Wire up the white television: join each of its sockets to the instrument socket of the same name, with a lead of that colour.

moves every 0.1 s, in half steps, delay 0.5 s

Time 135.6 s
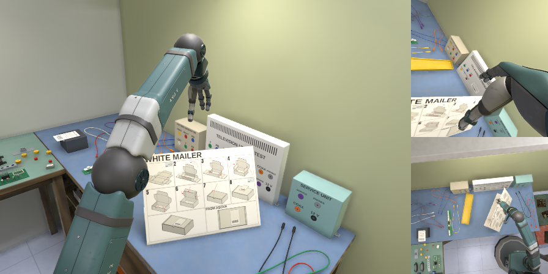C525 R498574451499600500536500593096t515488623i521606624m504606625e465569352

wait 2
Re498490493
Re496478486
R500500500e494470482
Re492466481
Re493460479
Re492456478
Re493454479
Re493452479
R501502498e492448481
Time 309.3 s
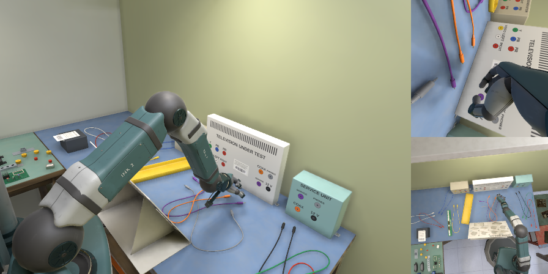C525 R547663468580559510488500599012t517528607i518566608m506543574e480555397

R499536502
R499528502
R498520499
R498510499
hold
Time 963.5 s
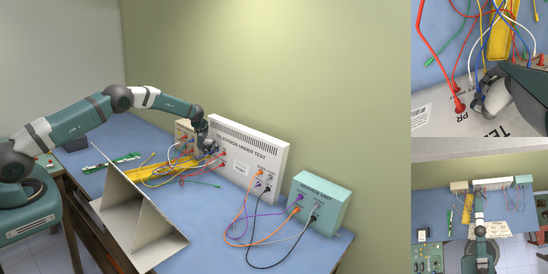C525 R521650524581558504447572544000t519535606i522555607m507545563e432568457

R508500509t502517490i500485490
R510496510
R511492511
R514492514
R514492514
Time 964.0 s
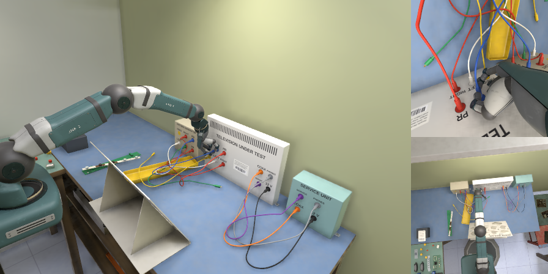C525 R521650525581558504447572544000t519535606i521555607m507545563e432569457

R513492513
R513492513
hold
hold
R503496505t498512494i502488493
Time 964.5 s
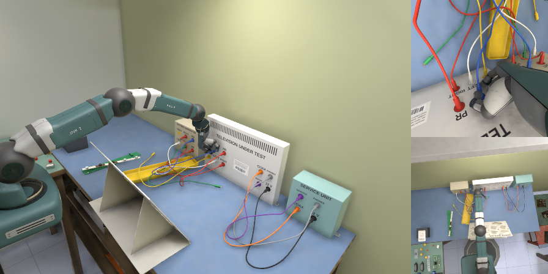C525 R522650526581559503446572544000t521537605i519555607m507545563e433572458

R498498499t500504498i501496498
R498500499t500499500i500501500
R500500500501500498500t500497500i499503500
R497500498503494492500t500496500i499505500
R492500494506490487500t498494501i499508500m500499505
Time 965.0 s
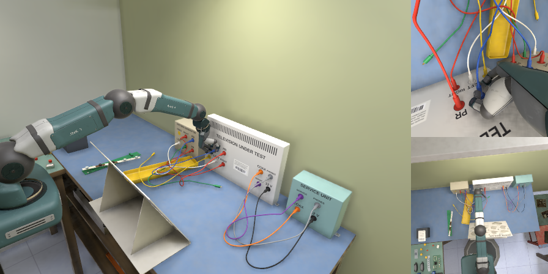C525 R522650526581558504446572544000t522537604i519555607m507545563e433572458

R490498490506488482500t496493501m500498507
R490498490506488482500t497498501i499503500m500499509
R494500495504492488500
R497500498t499502500m499501504
hold
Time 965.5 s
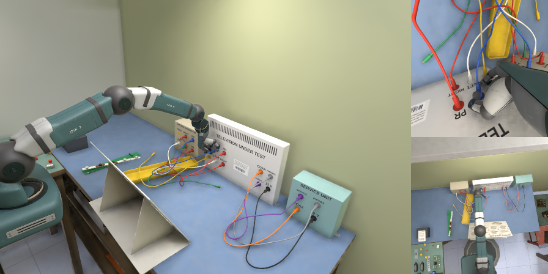C525 R521650526584554507448574544005t521532605i519559607m507545563e431566457

hold
Rt500505500i501495500m500500501
R498502499
Ri500495500
Rt500502500i500495500
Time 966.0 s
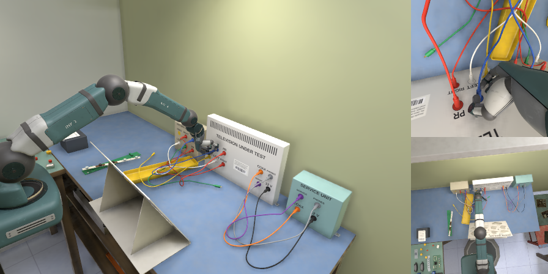C525 R520649524588545515453577543010t518529606i518564607m506543573e429560455

Ri500495500
Rt500497500i501495500
R502500501t500501499i500498499
Rt501509495i502493495m500500498
Rt502516491i503488491m500500497
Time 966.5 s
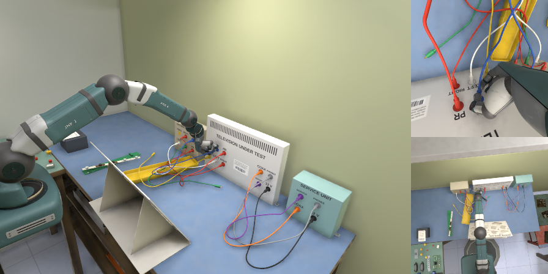C525 R520649524588545515453577543002t518534606i518559608m506543574e429560455

R503500500t502516491i503486491m500500497
R504500501t502518490i503484490m500500497
R506498505m500500497
R509496507m500500497
R513496510m500500497
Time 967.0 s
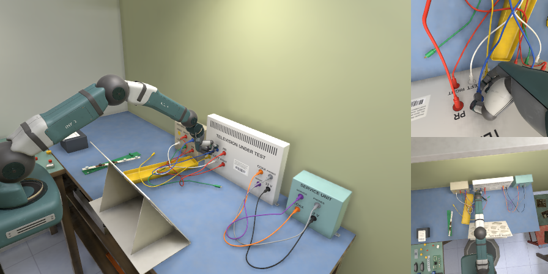C525 R520649524588545515453577543000t518534606i519556607m506543572e429560455

R514498511
R513498510m500500497
R513496513
R514496514t500517491m500500497
hold
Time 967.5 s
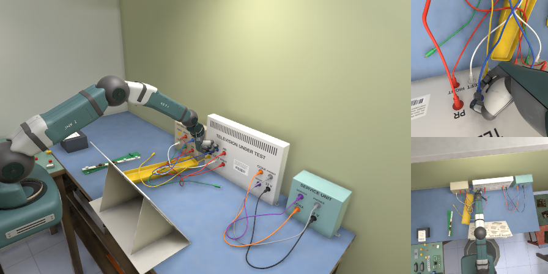C525 R521649525588545515453577543000t519535606i519556608m506544568e430562455

hold
R508500506t499513493i502487492m500501499
R503502500t500504498i501495498m500501500
R501502498t500499500i500501500m500500501
R498502499t500497500i499503500
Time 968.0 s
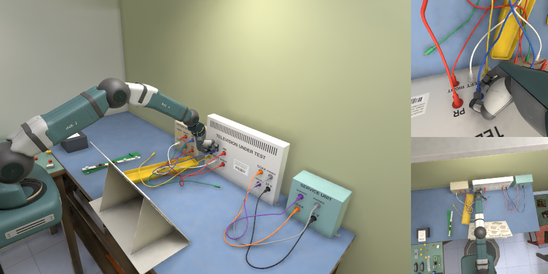C525 R521649526588546515453577543000t520535605i519556608m506544564e430563456

R491496498t500495501i499506500
R484492498t498493501i498510500m500499505
R480486500500498500500t497492502i499508500m500500506
R477486500t498498500i499504500m500500506
R479484501500498500500m500500505
R482488501500498500500m500500504
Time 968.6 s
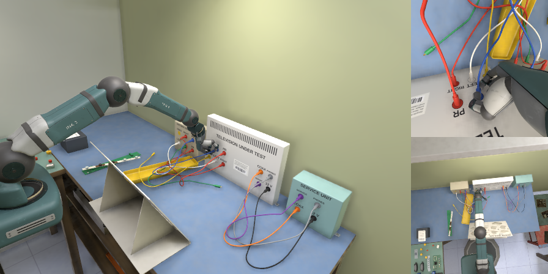C525 R521649525588545515453577543003t520533606i519558608m506544564e430561455

R489492501t499501500m500500503
hold
hold
hold
R487484490t500505500i500495500
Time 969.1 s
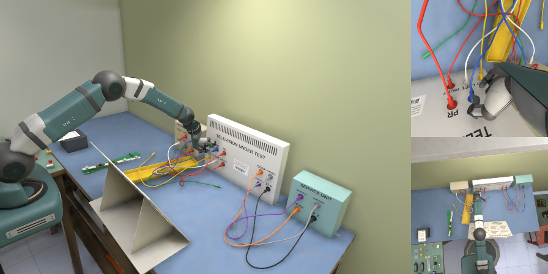C525 R515645525588545517452577542013t518527606i517566608m506543572e426555454

R475466480499500502500
R470458474503504502500i501495500
R470464474508510503500
R475482477512518507500t500501500
R478498480515524510500t500498499i500498499
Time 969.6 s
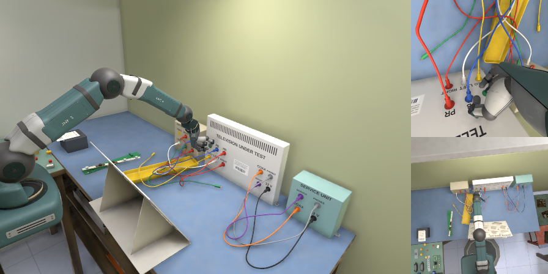C525 R513644525588545517452577542011t517529607i517565608m506543574e425553454

R481508480517528511500t501501498i501496498m500500498
R481508480520528510500t501500500i500499500m500501500
R479508481520528510500t500503499i500498499m500500499
R479508481520526510500t500501501i499502501m500500501
R479510481520526510500m500500501
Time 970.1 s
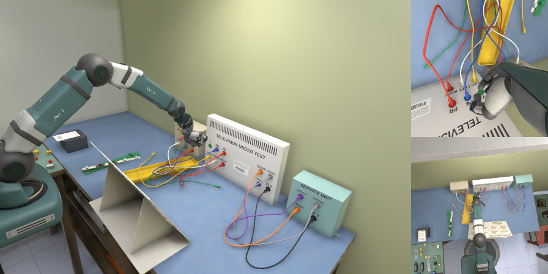C525 R505637518587548510455571554004t517533606i518560608m506543574e419543448

R479510481520526510500
R479510481520528510500
R479510481521526512500
R479510481521526512500
R481510482521526512500
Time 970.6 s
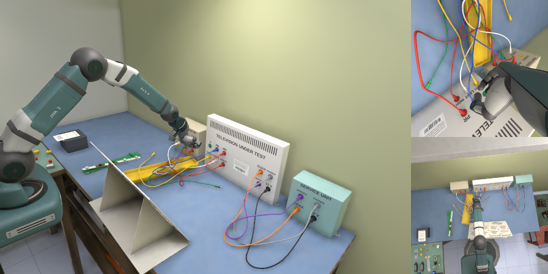C525 R500640512583556497466555577003t518534606i518559607m506543574e417539446

R481512482521526512500
R484514482520524510500
R492524484521526509500
R501536486523526510500
R507546488521526512500
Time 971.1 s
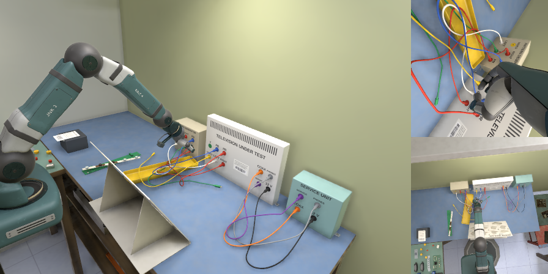C525 R494643507575566489484535592003t518534606i518560608m506544574e415536443

R511550489520526510500
R514552488520524510500
R517552488519522508500
R525550491515518507500
R535546494509514505500
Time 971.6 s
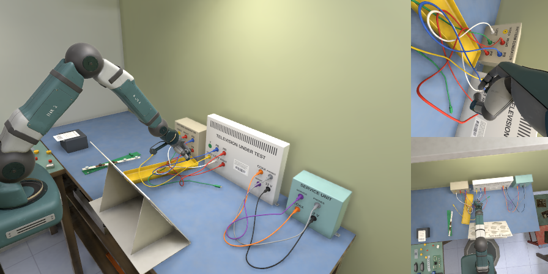C525 R492651502564575486505514599003t518534606i518560608m506544574e417538443

R542544498504510501500
R544542499
R541536499500504500500
R534530499500504500500
R521518499
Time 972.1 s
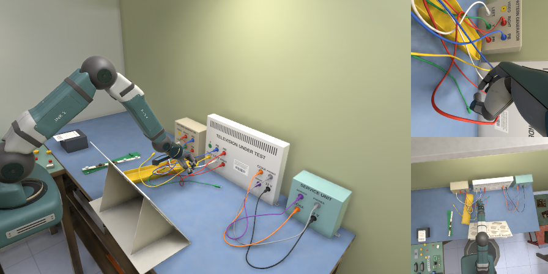C525 R498665500555582486524501597003t518534606i518560608m506544574e426547447

hold
hold
hold
R505510504
R509518505
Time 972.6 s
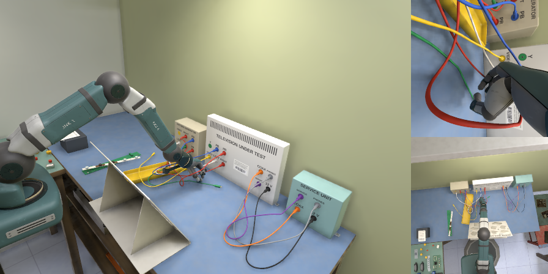C525 R508674500555582484528500596003t518534606i518560608m506544574e432557449

R508522503
R506520502
R502520501
R502516501
hold
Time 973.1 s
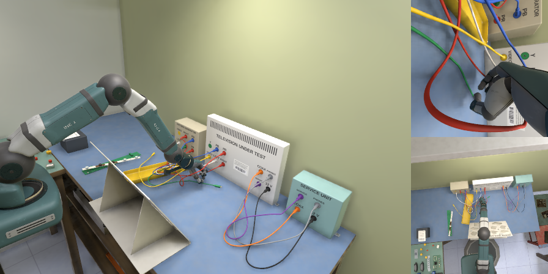C525 R509676500555582484527500596003t518534606i518560608m506544574e433559449

hold
Rt500505500i501495500
hold
hold
Ri500495500
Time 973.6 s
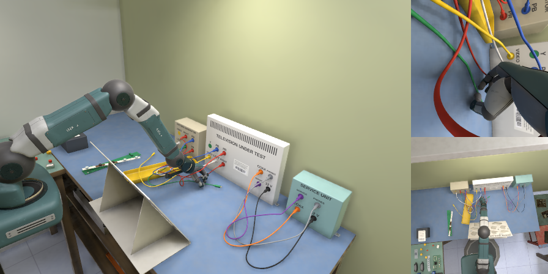C525 R510680501555582484528500596003t518534606i518560608m506544574e435563450

hold
Rt500501500i500496500
Rt500503500i501495499
Rt500504500
Rt500505500i501495499
Rt500502498i500497498
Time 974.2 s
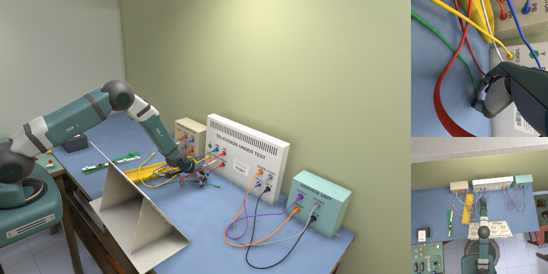C525 R509680501555582484528500596000t518539606i519554608m506544574e435563450

Rt500505497i501495497m500500498
Rt500507495i501492495m500500497
Rm500500497
Rm500500497
Rm500500497
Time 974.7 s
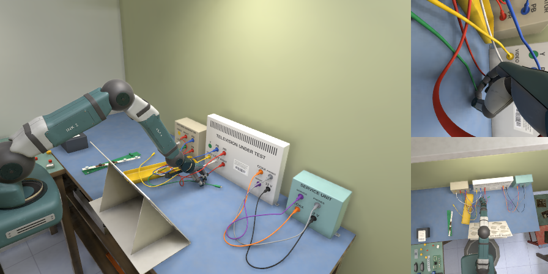C525 R509680501555582484527500596000t518540608i519553609m506544574e435563450

Rm500500497
Rm500500497
R498504499m500500497
R487502500m500500497
R474500500500498500500m500500497
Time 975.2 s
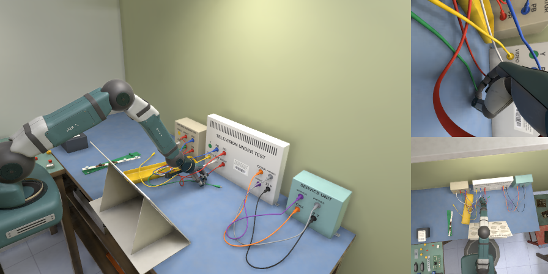C525 R509680501555582484527500596000t518539607i519553608m507544569e435563450

R466498504502496501500m500500497
R462496506500498503500m500501498
R462496506501498506500t500506497i501494497
R461498507501500506500t500504498i501495498
R461500507502500507500i501496498m500500502
R461500507502500507500
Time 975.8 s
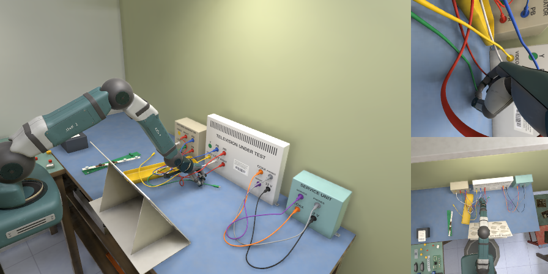C525 R506680501555582485526500596000t518539607i519553608m507544564e433561451

R465500506502500507500m500499503
R471500505501500506500
R483500505500500503500
R494500501
Rm500500501
